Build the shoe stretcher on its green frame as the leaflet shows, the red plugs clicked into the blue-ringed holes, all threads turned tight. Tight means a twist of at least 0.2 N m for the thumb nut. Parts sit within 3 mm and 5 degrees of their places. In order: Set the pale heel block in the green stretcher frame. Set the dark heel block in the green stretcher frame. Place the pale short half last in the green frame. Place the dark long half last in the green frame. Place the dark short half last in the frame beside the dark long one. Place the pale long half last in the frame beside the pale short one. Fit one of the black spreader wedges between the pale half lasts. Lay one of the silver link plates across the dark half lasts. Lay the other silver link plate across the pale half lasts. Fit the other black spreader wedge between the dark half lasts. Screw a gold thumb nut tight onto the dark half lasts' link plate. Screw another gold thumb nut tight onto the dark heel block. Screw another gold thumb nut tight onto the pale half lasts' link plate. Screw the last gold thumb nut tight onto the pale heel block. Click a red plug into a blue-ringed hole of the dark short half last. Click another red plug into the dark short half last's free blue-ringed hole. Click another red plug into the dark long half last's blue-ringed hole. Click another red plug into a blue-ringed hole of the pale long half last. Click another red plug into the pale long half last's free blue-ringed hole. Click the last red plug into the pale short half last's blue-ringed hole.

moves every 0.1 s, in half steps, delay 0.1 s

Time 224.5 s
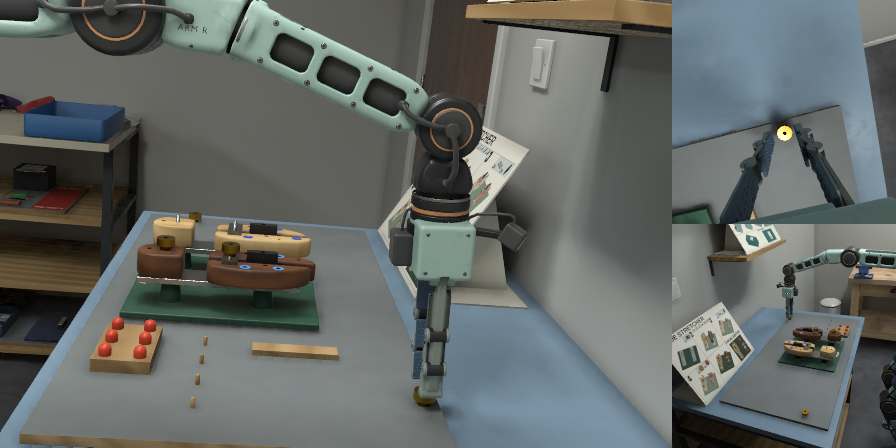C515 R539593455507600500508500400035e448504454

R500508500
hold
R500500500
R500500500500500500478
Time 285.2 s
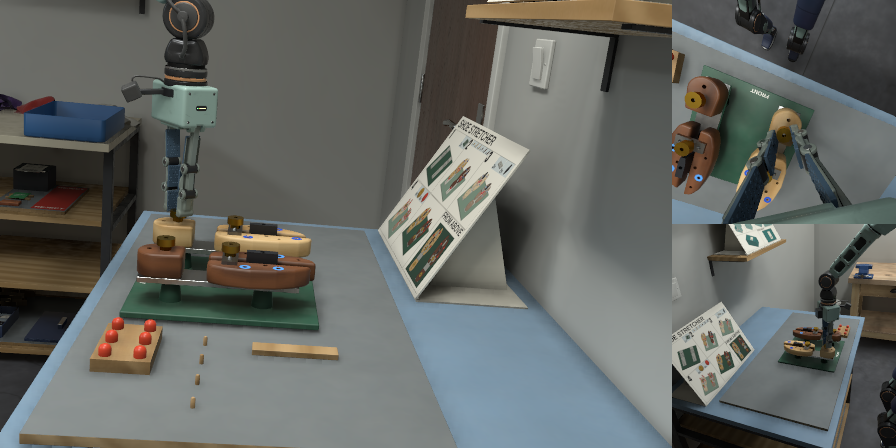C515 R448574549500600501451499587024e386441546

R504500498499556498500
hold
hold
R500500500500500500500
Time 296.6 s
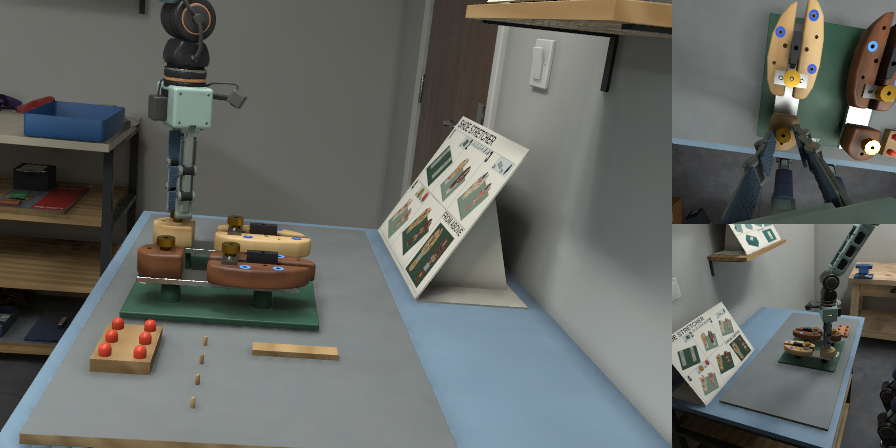C515 R449574549502600501566499425032e401436518

R499500498498382501500
R498500501498382501500
R501500502500382500500
R500500500500382500500
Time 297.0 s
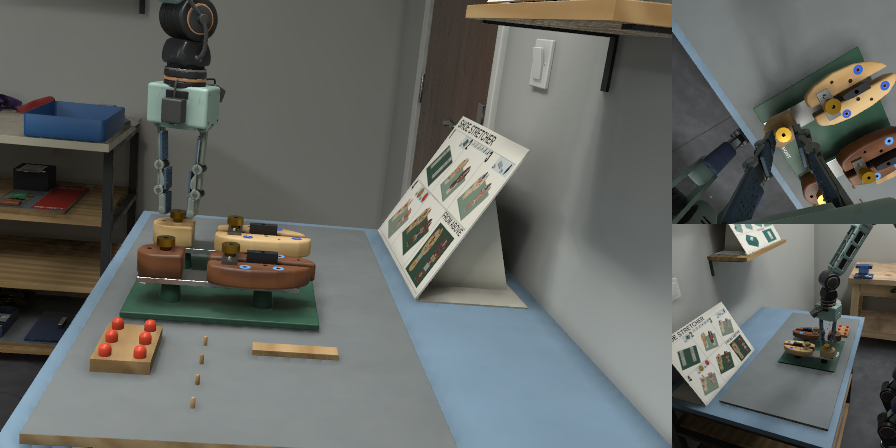C515 R449574549501600500600499504032e405436512

R499500498500380500500
R500500500500382500500e516508471
R500500500500380500500
R499500503500380500500
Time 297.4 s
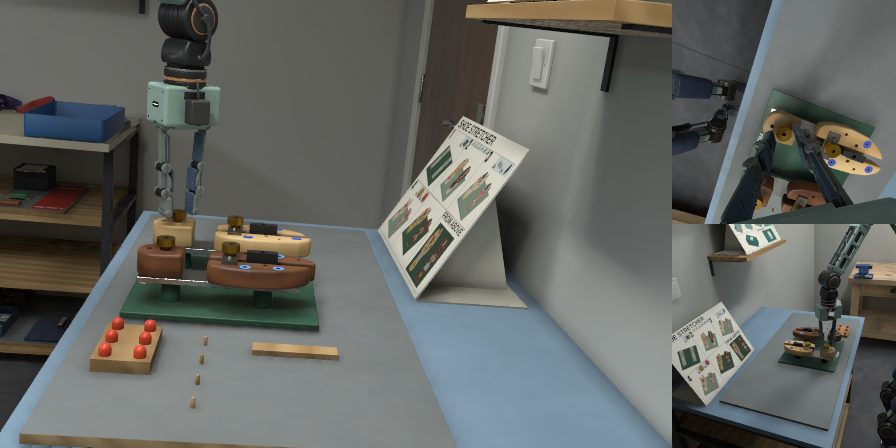C515 R448574548501600501559499581032e409438505

R500500500500384500500
R500500500500396500500
R500500500500420500500
R500500500500450500500
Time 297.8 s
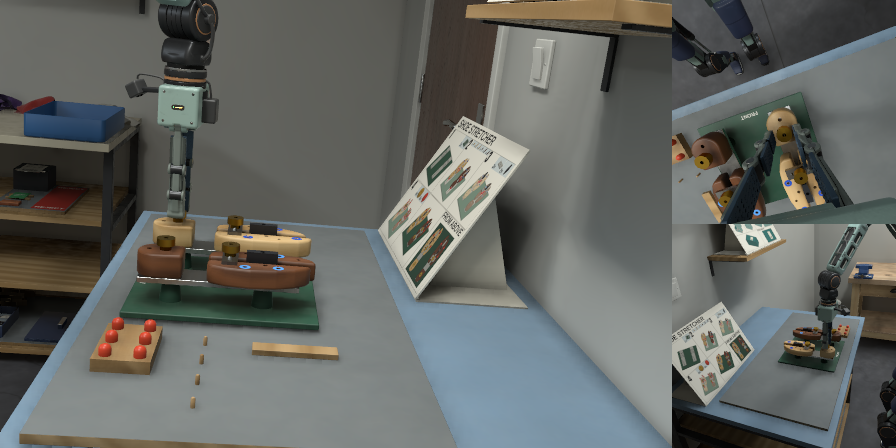C515 R448574548501600501487500599032e413441498

R500500500500472500500
R500500500500488500481
R500502500500496500500
hold
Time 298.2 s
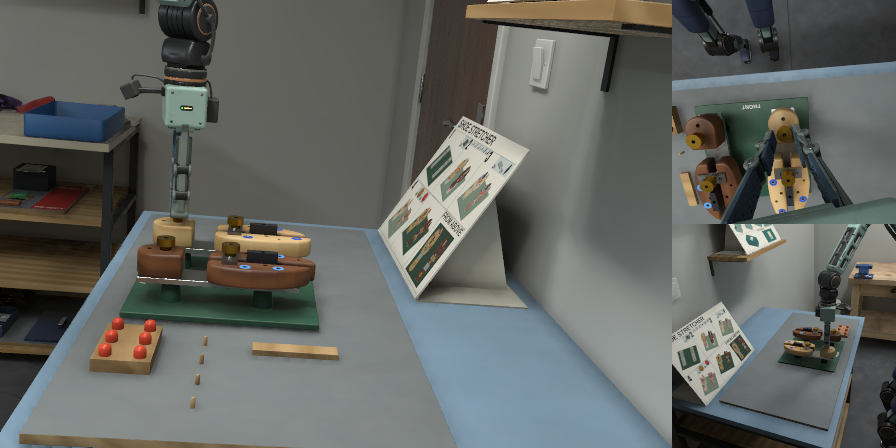C515 R448574549501600501473500596025e414441496

hold
hold
hold
R500500500500522500500
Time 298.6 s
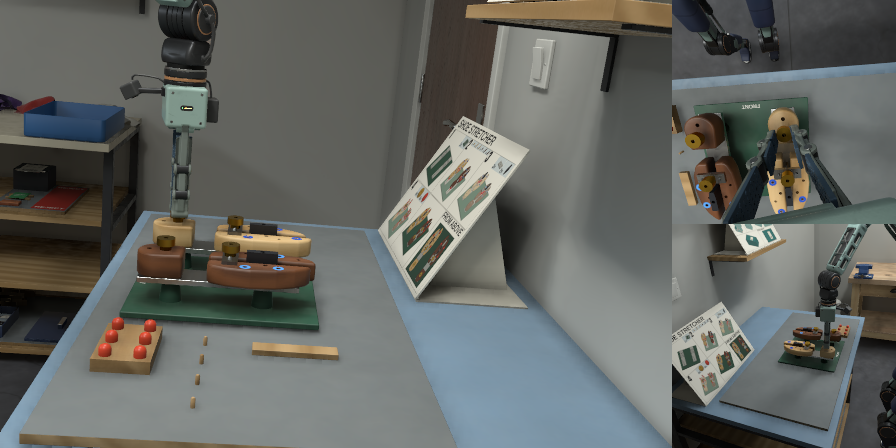C515 R448574549501600501473500596024e414441496

R500500500500568500500
R500502500500604500500
R500502500500614500500
R500502500500616500500
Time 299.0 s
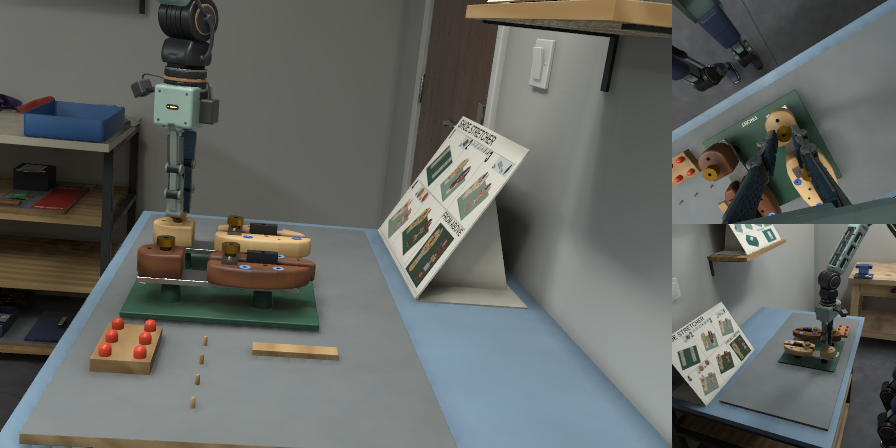C515 R448574549501600501539499592024e411439502

R500502500500616500500
R500502500500616500500
R500502500500616500500
R500502500500616500500
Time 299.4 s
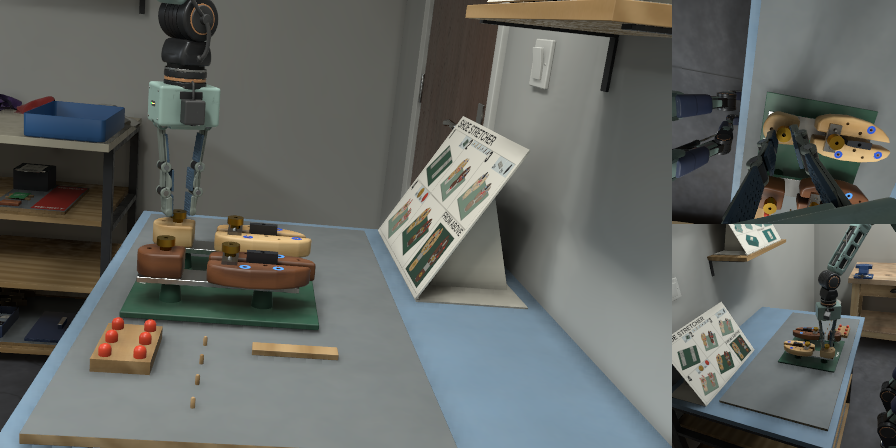C515 R448574549501600501595499530024e406437510

R500502500500616500500
R502502499500616500500
R502502499500618500500
R502502499501618502500
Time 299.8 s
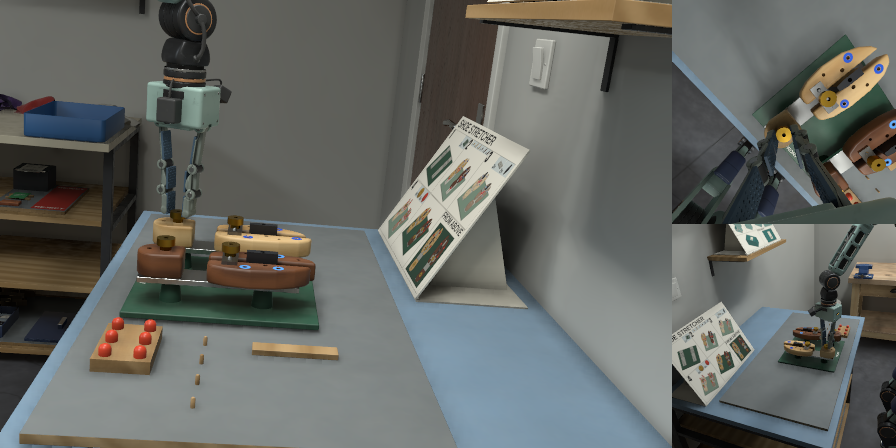C515 R448574549501600501584499445024e402436517

R502502499501616502500
R501502497500616500500
R501500497500616500500
R501500497500616500500
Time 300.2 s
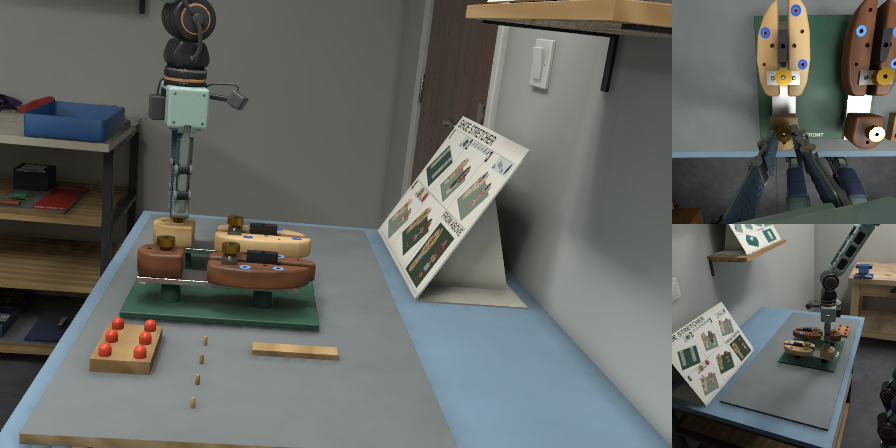C515 R448574549501600501512501401024e399436523

R501500497500616500500
R501500497500616500500
R501500497500616500500
R501500497500616500500
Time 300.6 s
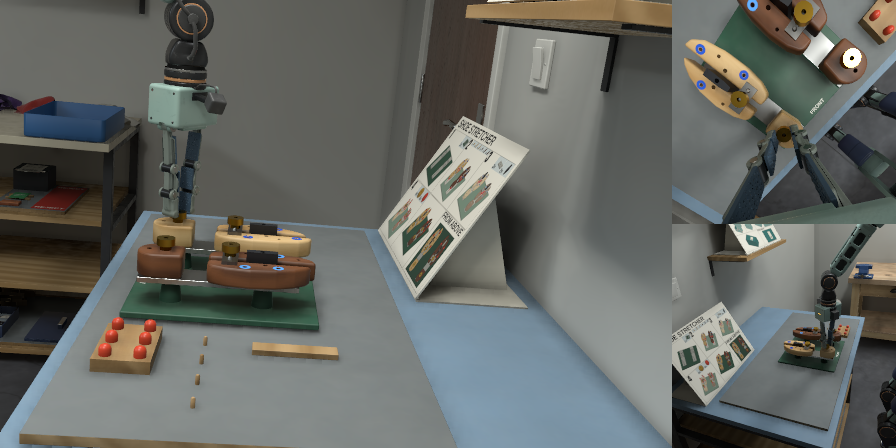C515 R448574549501600501432502427024e395436529

R501500497498618501500
R501500497498606501500
R501500497498586501500
R501500497498568501500
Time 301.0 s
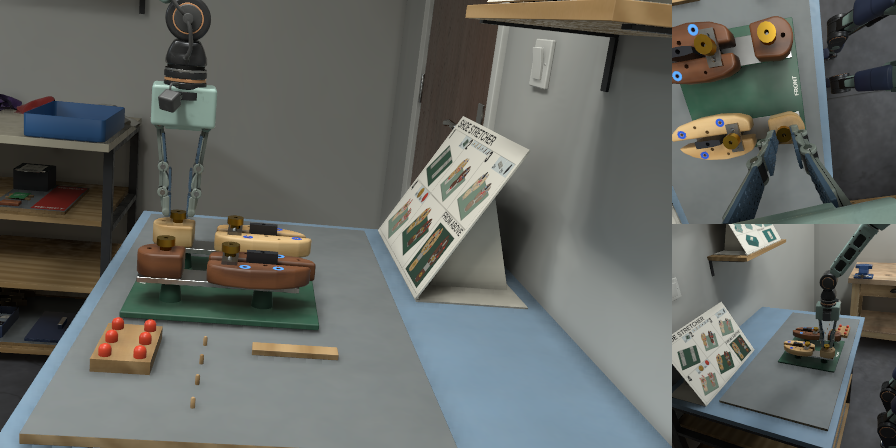C515 R448574549501600501400501496024e392438536

R501500497500554500500
R501500497500546500500
R501500497500540500500
R501500497498530501500
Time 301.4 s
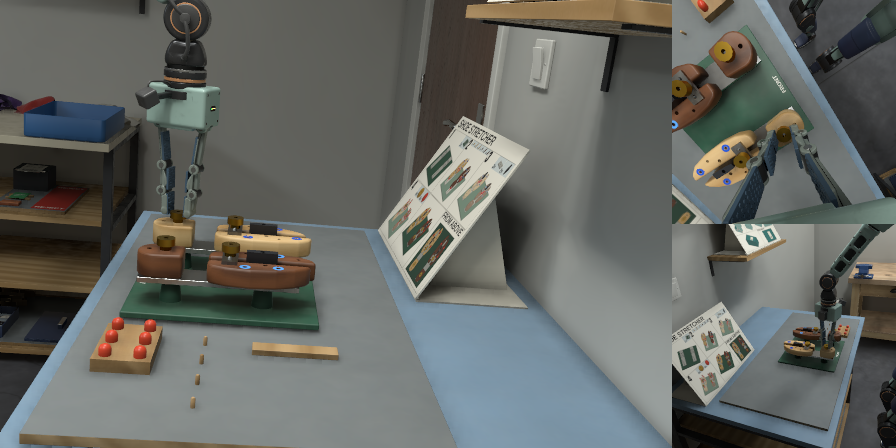C515 R448574549501600501405501531024e390438539

R500500500500498500500
hold
hold
R500500500500496500500
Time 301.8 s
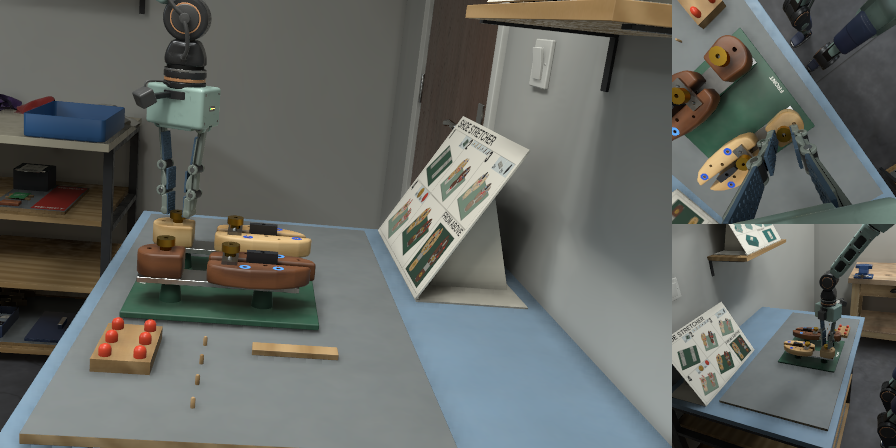C515 R448574549501600501405501531024e390438539

hold
R500500500500498500510
R500500500500498500509
hold
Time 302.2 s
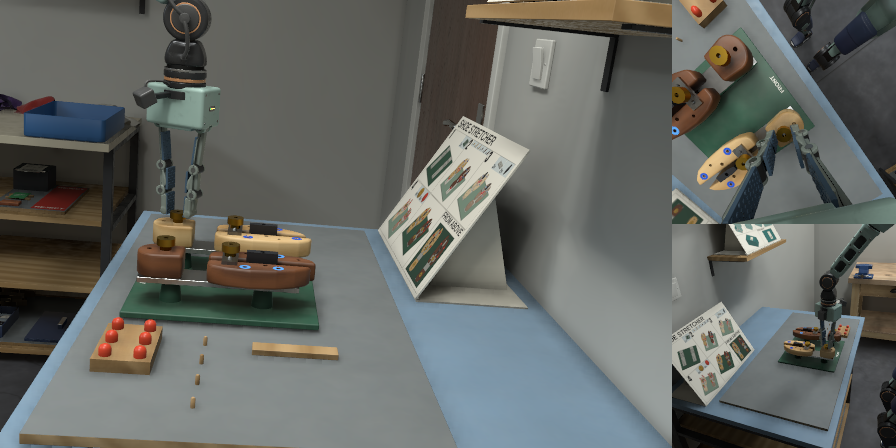C515 R448574549501600501405501530033e390438539

hold
hold
hold
R501486497500498500500
R501472490500494500500
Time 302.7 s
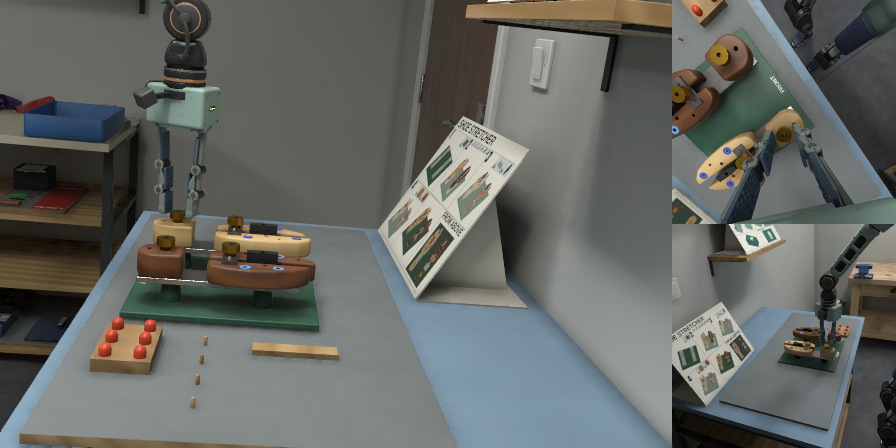C515 R448573549501600501404501529033e390438538

R501466461500480500500
R504472427500462500500
R507482400498448501500
R509496388498440501497
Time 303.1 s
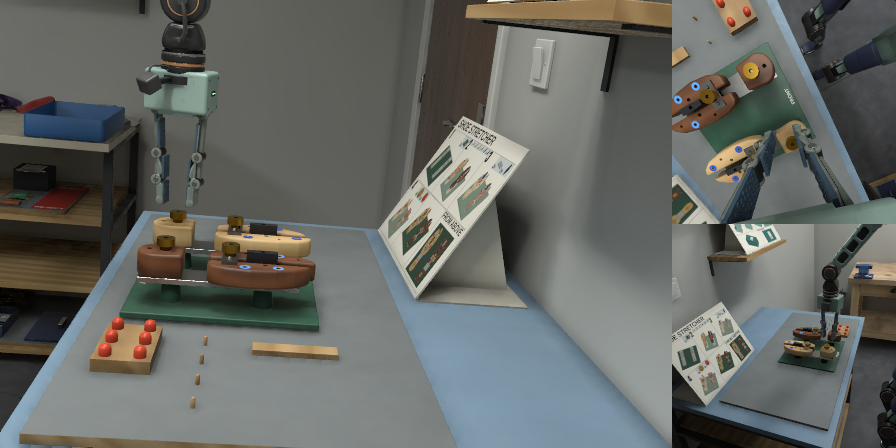C515 R450567535501600501400501504033e390433528

R508506382498438501500
R508510382500438500500
R507512384500438500500
R507518384498438501500
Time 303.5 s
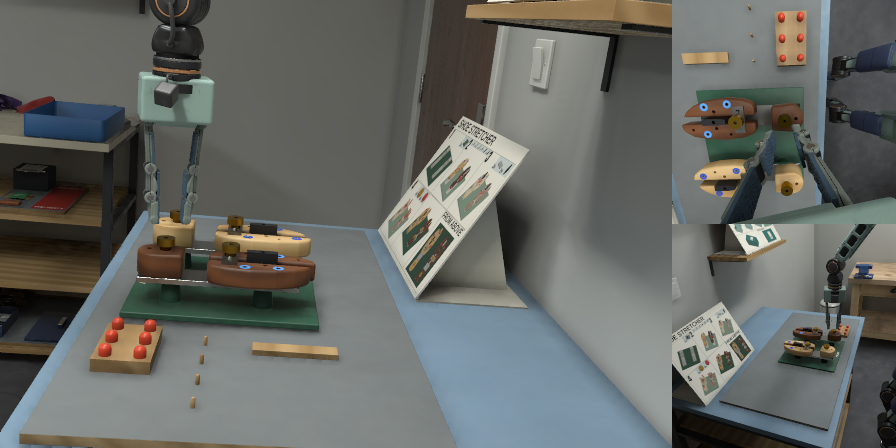C515 R452569509501600502409502459030e396431514

R506526385498438501500
R508534393499442498500
R507544412499452498500
R505548434498464501500
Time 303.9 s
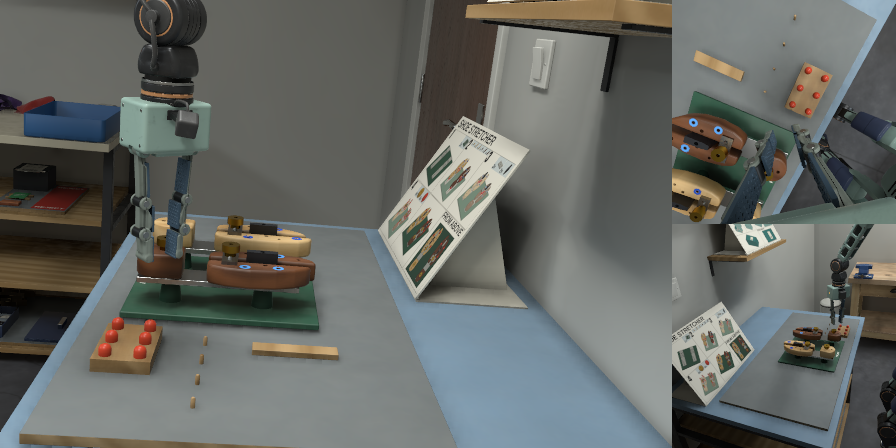C515 R454576486501600501434501425030e405435501

R503546460498478501500
R503540480499488498500
R501532493
R501522497
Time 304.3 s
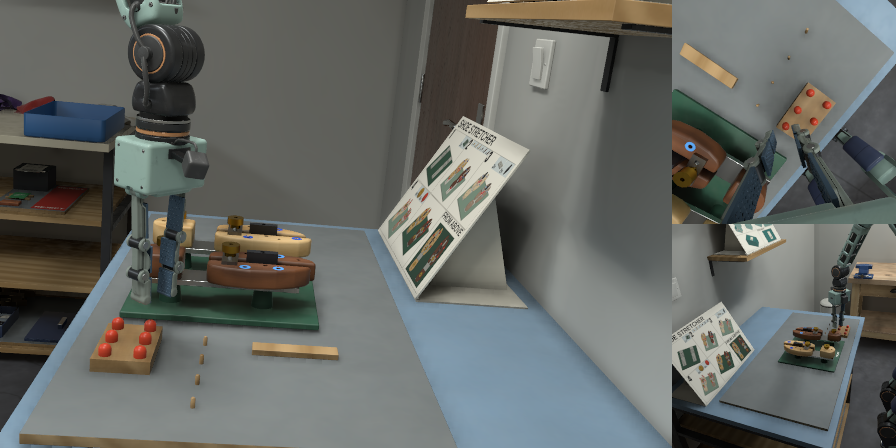C515 R455585480501600501443501418030e412440496

R499512498
R500504500
hold
hold
hold
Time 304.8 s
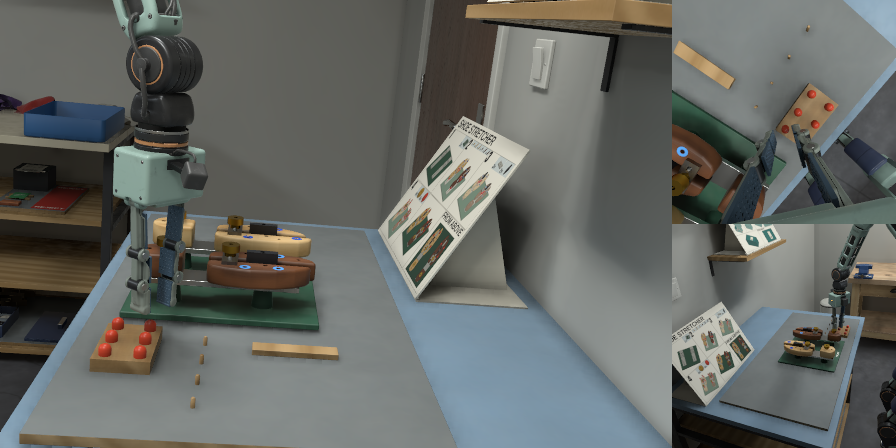C515 R455587480501600500443501418030e413441495

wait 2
R497516499500500500497
R495530498500502500495
R495532498
R497524499
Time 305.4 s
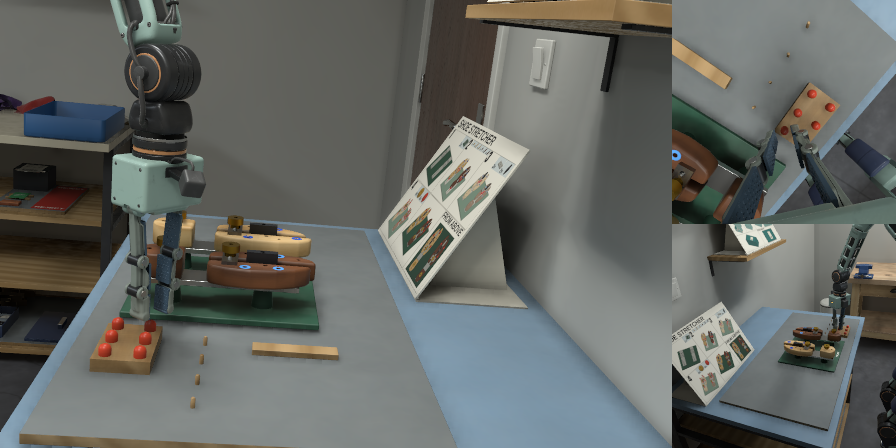C515 R454591480501600500442501419025e416444494

R498516501
R500508500
hold
hold
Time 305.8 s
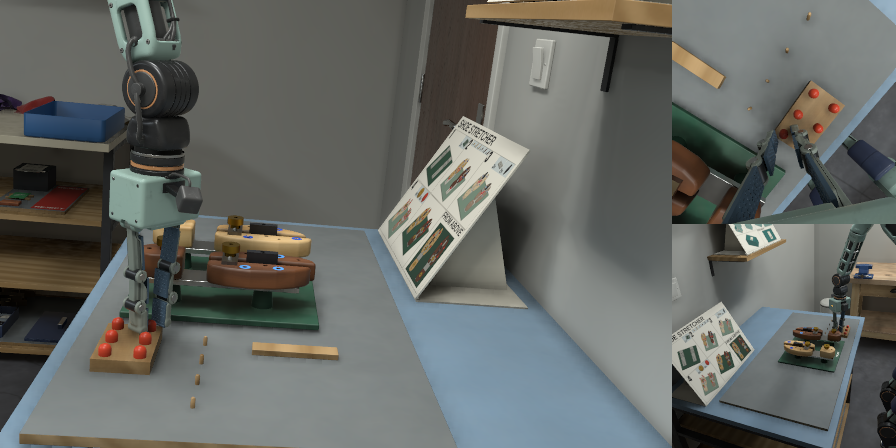C515 R454594480501600500442501419025e418445494

R500500500500500500475
hold
hold
hold
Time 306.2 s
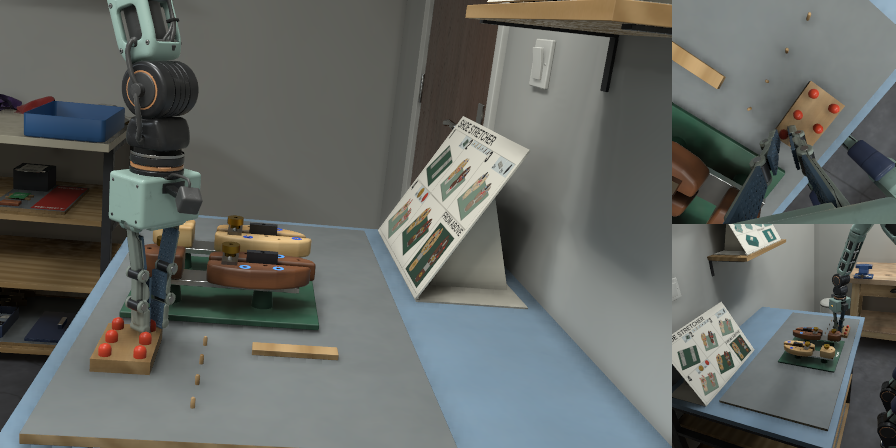C515 R454594480501600500442501419014e418445494

hold
hold
hold
hold
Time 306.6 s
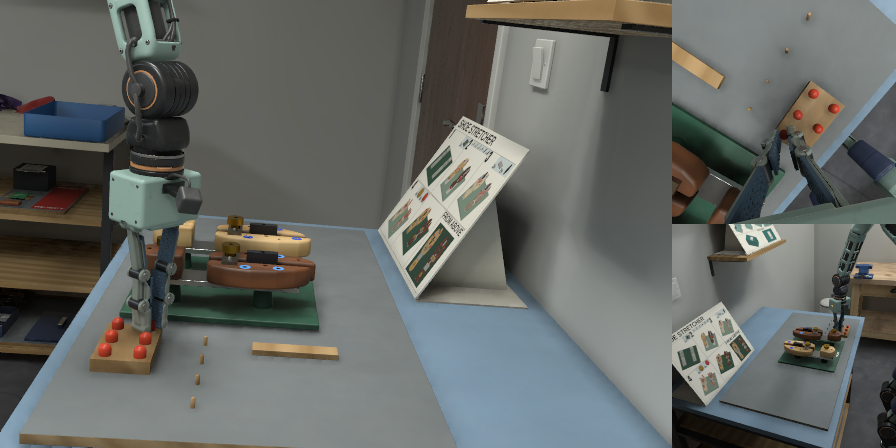C515 R454594480501600500442501419013e418445494

R503486501
R507468505500498500500
R525450525498492501500
R548440547498486501500
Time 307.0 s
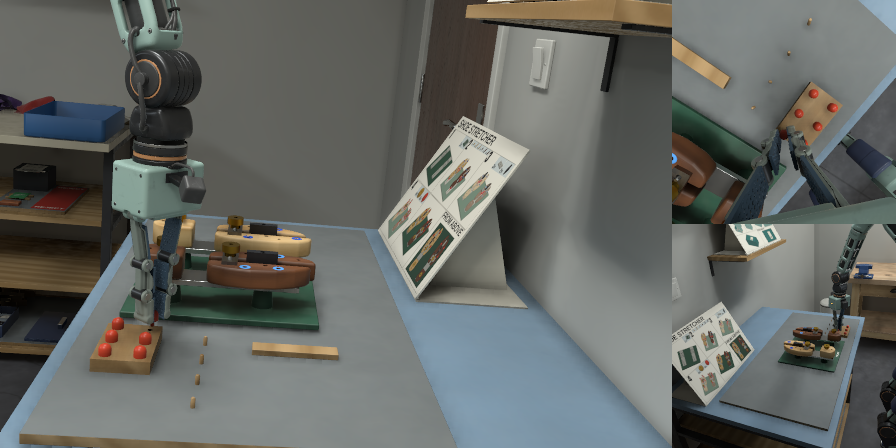C515 R456588482501600500444501417013e414442497

R567436564498482501500
R575436571500478500500
R574442569500478500500
R569454563502480499500
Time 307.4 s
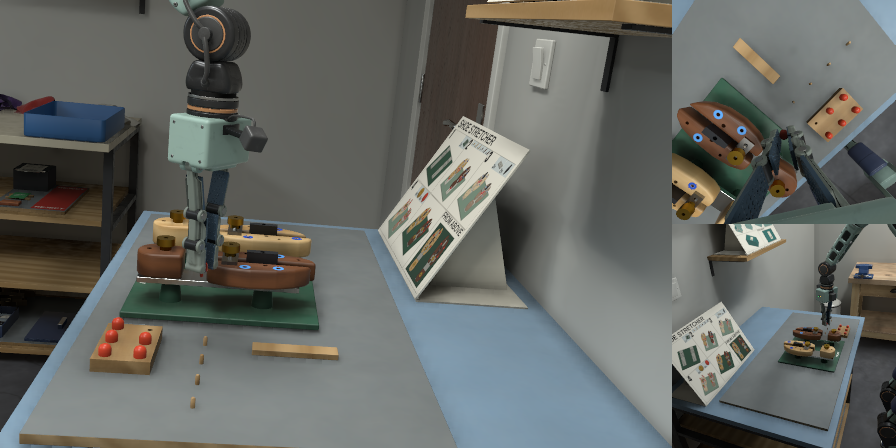C515 R471574497500600499457499410013e411440506

R554478553502486499500
R539502538500490500500
R522518520500494500500
R509520509
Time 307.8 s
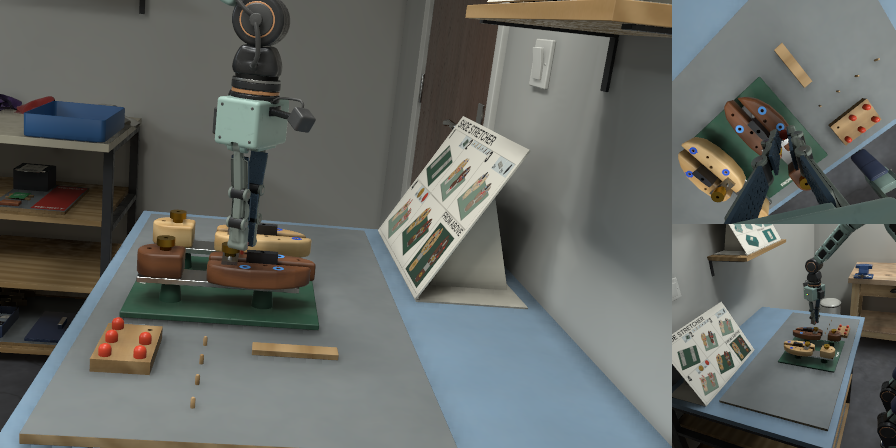C515 R480573505500600499465499406013e415444509

R501514502
R500508500
hold
hold
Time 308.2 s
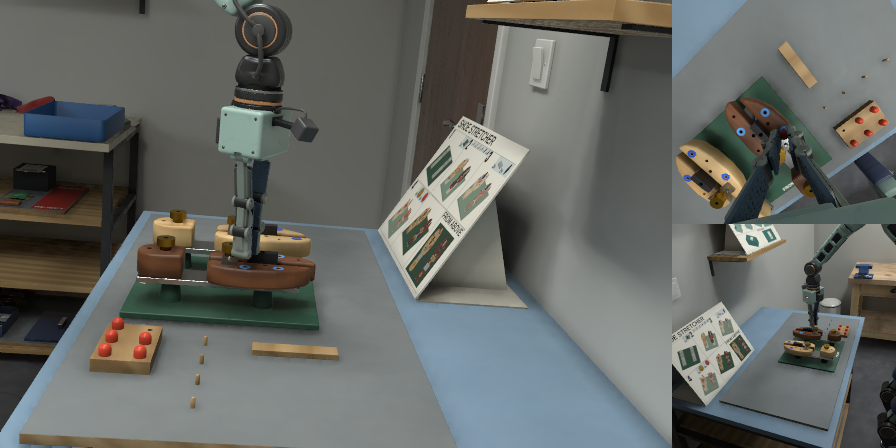C515 R480575506500600500465500406013e416445509

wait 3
R499502498
R499504498
R499508498
R500508500
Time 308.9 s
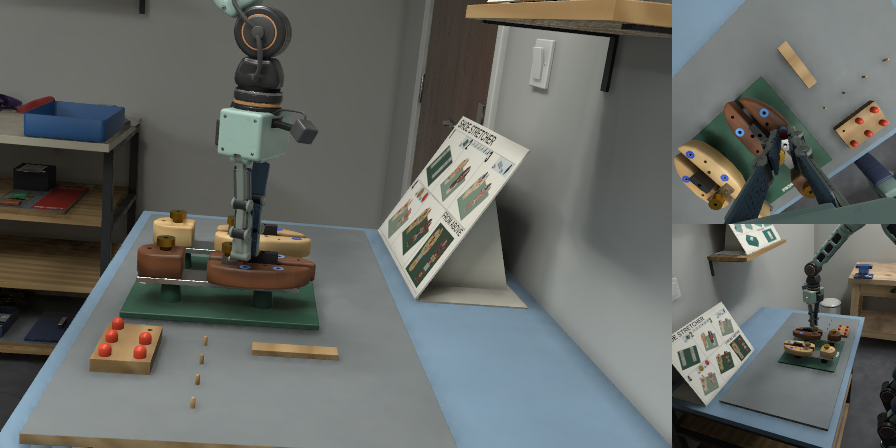C515 R480576505500600500465500406013e416445509

R500508500
R500508500
R500510500
R500510500
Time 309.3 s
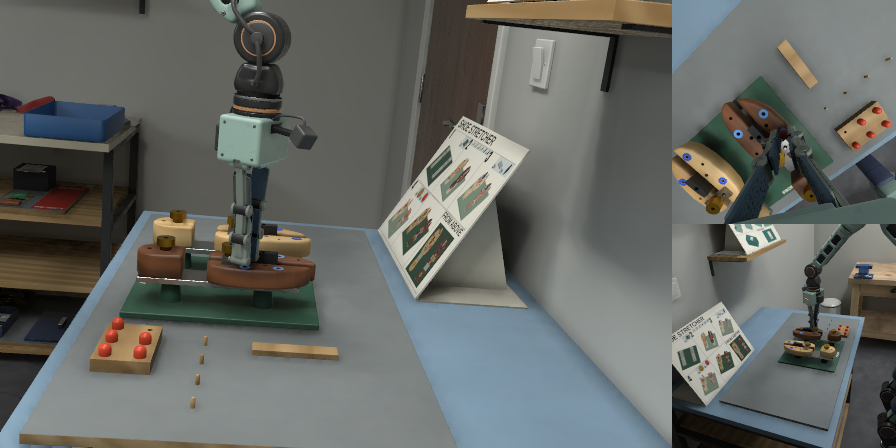C515 R480577505500600500465500406013e417446509

R500506500
hold
hold
R500506500
R500510500
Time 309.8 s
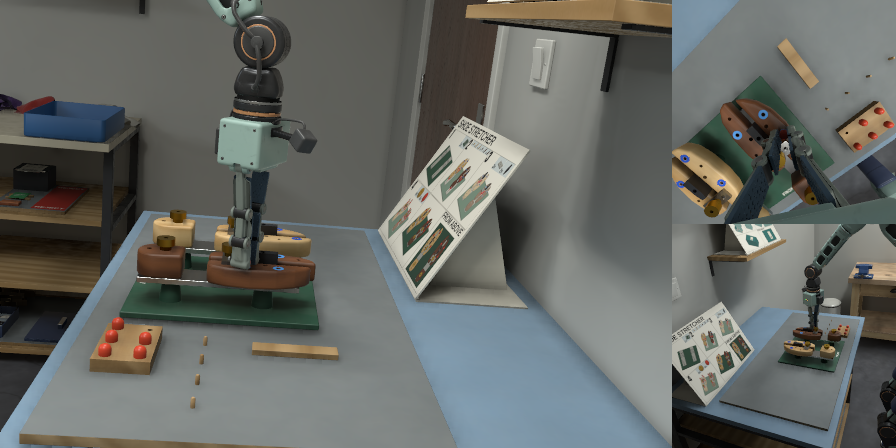C515 R480578505501600500465500406013e418446509

R500516500
R500520500
R500522500
R499520498
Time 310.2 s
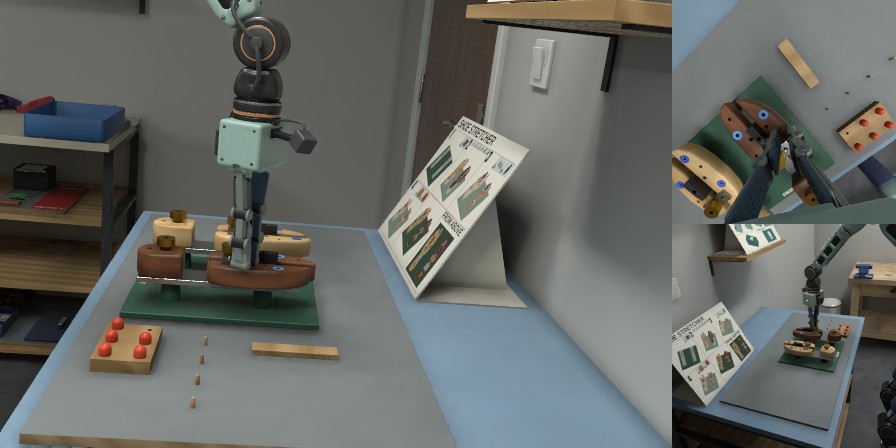C515 R480578505501600500465500406013e418447509

R499514498
R499506498
R499502498
R499498498
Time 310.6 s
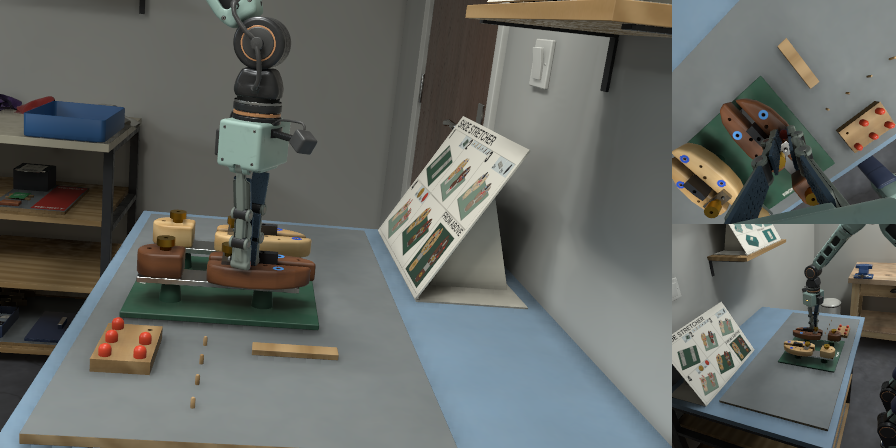C515 R480578505500600500465500406013e418446509

hold
hold
R499498498500500500510
R499500498500500500506
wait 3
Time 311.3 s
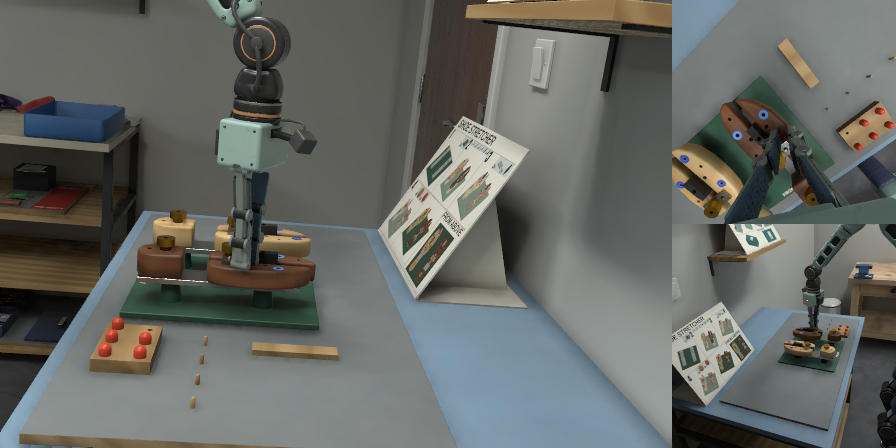C515 R480578505500600500465500406018e418446509

hold
hold
hold
R500484500
R497464499
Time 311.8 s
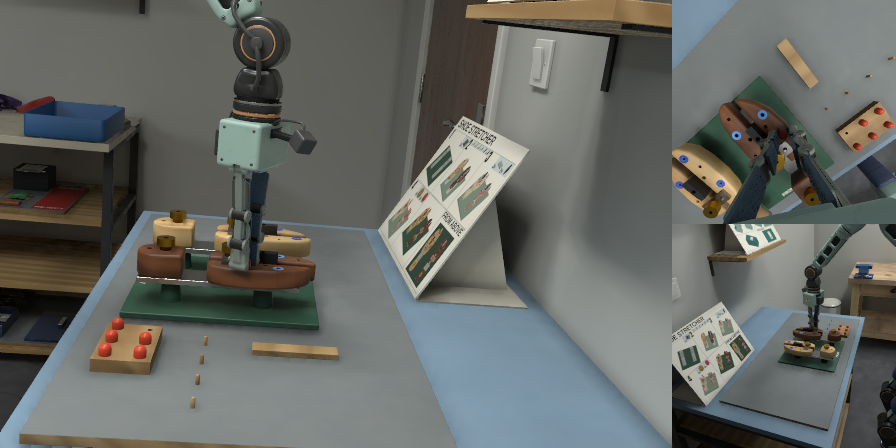C515 R480577505500600500465500406020e417446509

R485438490500502500500
R468430479500506500504
R440470457500512500500
R416522441500518500506
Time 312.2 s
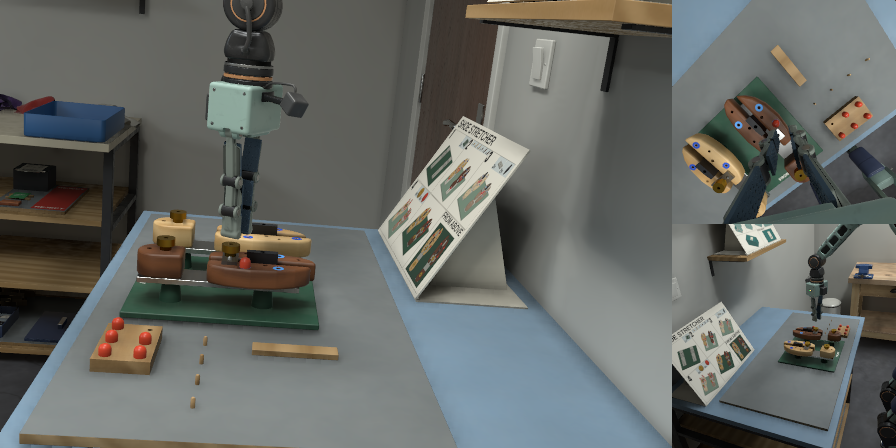C515 R472566500501600500461500408024e408437506

R407552434501520502500
R407554434501520502500
R416550441500518500500
R427544449500514500503
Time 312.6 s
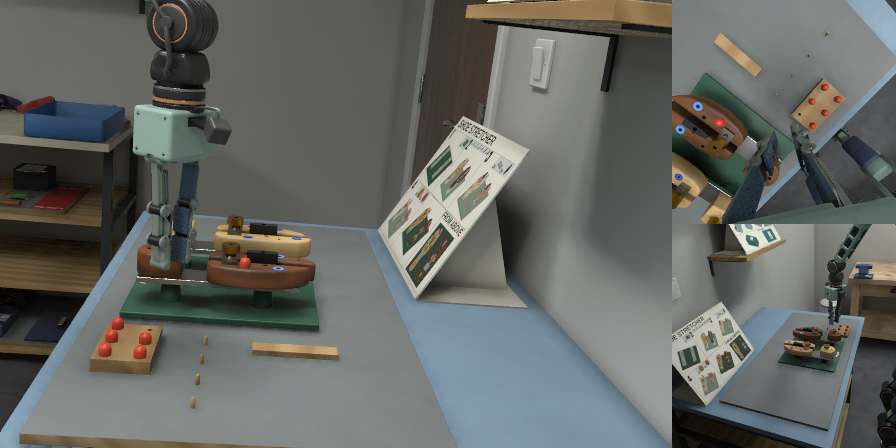C515 R453578486501600500448501415026e405435499

R444538460500510500500
R462534473500508500500
R479528486
R490522494499502503500
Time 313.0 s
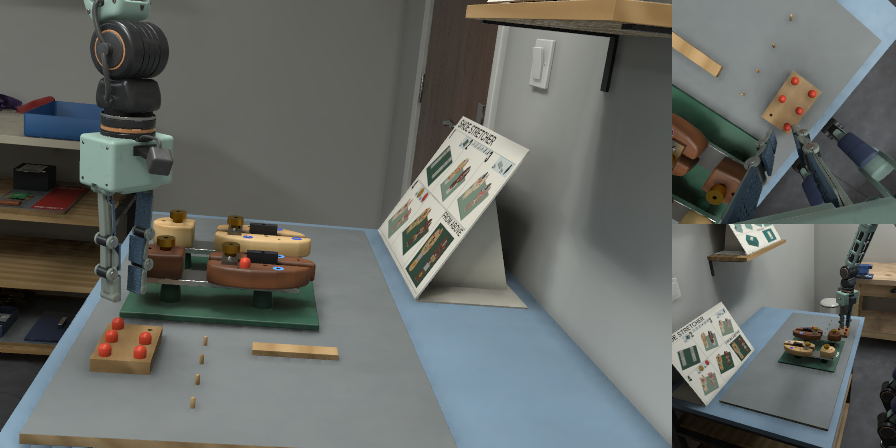C515 R444585479502600501443502418029e408437494

R496514497
R500506500
R500502500
hold
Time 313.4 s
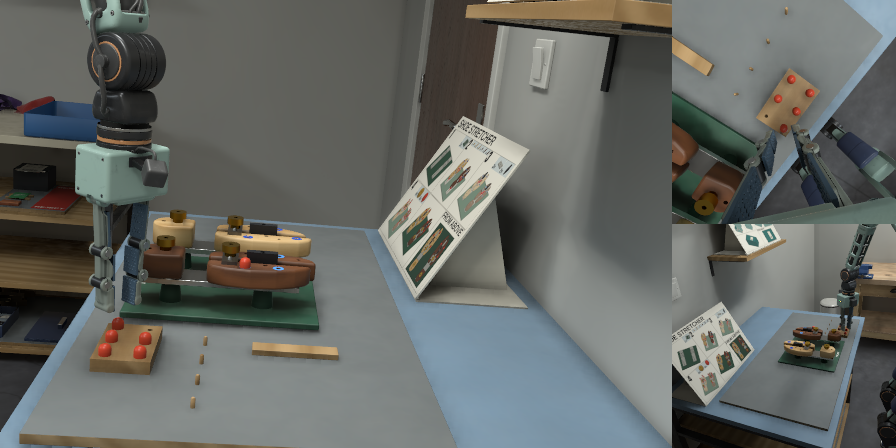C515 R444587479501600500442501418029e409438493

hold
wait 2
R500514500
R500528500500500500496
R502532499
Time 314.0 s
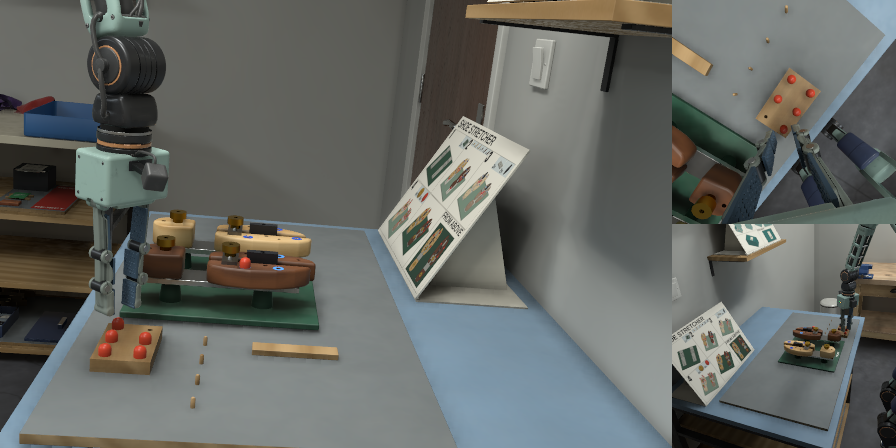C515 R444590479501600500442501418026e412440493

R500526500
R500514500
R500508500
hold
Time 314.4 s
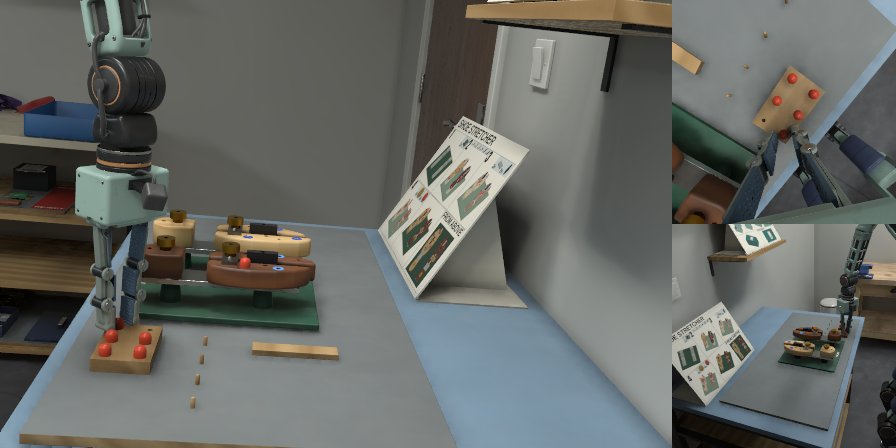C515 R444594479501600500442501418025e415442491

hold
R500500500500500500475
hold
hold
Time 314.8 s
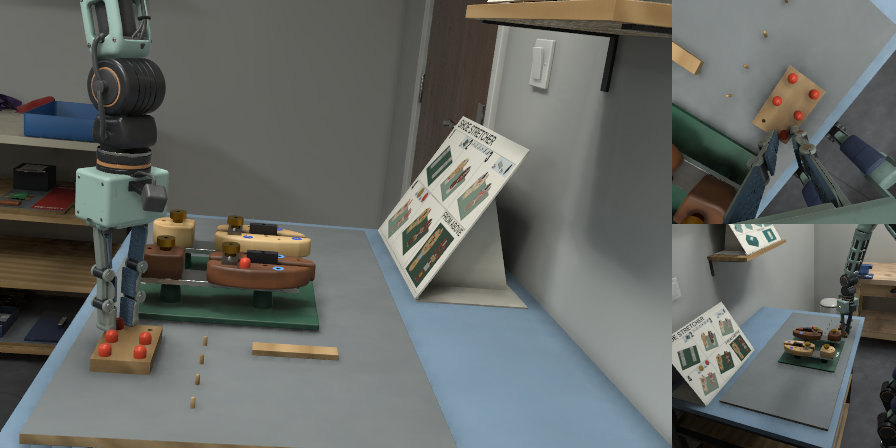C515 R444594479501600500442501418014e415442491

hold
hold
hold
hold
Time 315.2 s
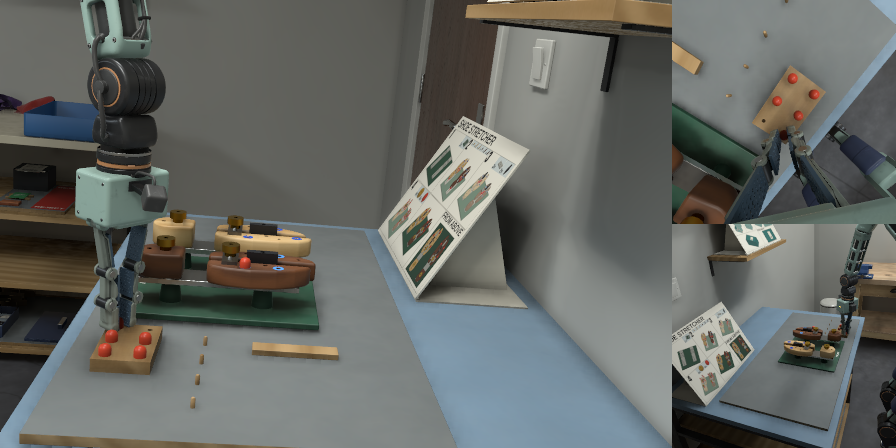C515 R444594479501600500442501418013e415442491

hold
R501486502
R505472504500502500500
R526462513500504500500
R551458527500506500500
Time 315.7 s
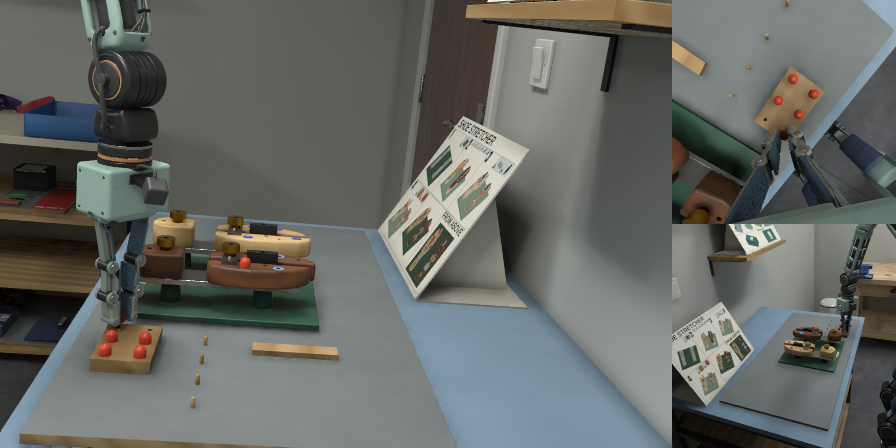C515 R445590479501600500441501419013e412440494

R575454541498508501500
R587454551498508501500
R593456554500508500500
R596458555501510497500
